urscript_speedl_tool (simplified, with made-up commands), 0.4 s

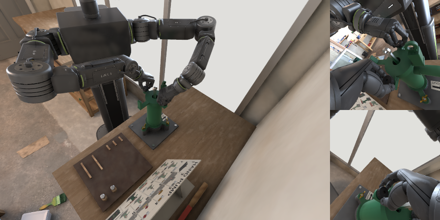R -57 552 597, 0 100 -1, 75 1 66, 17, tips 4 24 103, 23 52 105, 6 56 104, -8 34 48, -18 34 43. L 42 551 503, 0 100 0, 100 0 9, 17, tips 20 -24 104, 14 -58 105, 2 -50 104, -8 -35 48, -18 -34 43. Base. Camera 839, 6 77 64, 100 -7 0

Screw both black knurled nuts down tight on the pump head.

right: speedl(in_tool([-0.001, 0.001, 0.000, 0.01, 0.00, 0.62]), a=5)
right: rq_move(254)
right: set_thumb([0.008, 0.001, -0.003])
right: set_index([0.000, -0.003, -0.001])
right: set_middle([-0.001, -0.002, -0.003])
right: set_ring([0.000, 0.000, 0.000])
right: set_little([0.000, 0.000, 0.000])
left: speedl(in_tool([-0.001, -0.001, 0.002, 0.01, -0.01, 0.62]), a=5)
left: rq_move(249)
left: set_thumb([-0.007, -0.001, 0.000])
left: set_index([-0.001, 0.005, -0.003])
left: set_middle([0.001, -0.002, 0.001])
left: set_ring([0.000, 0.000, 0.000])
left: set_little([-0.001, -0.004, -0.002])
set_base([0.000, 0.000, 0.000])
